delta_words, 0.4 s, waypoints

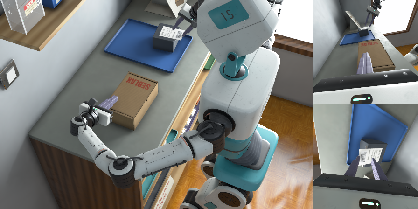R 99 1354 1591, -40 86 31, -83 -48 27, 47. L -193 1334 1132, 42 38 83, 89 0 -45, 0. Base. Camera 2309, -1 77 64, 100 1 0

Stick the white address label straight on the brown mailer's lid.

R left 3 down 1 away 2 tipaway 1 tipleft 1 close 43 L right 0 B500500500
